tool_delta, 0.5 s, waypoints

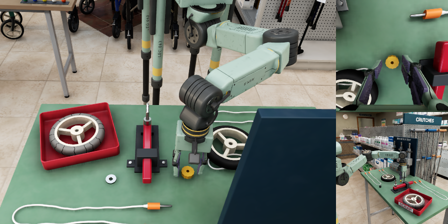R 90 638 478, 0 100 0, -100 0 7, 49. Camera 670, 4 68 73, 100 -6 0

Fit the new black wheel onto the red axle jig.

R467462430500500475495
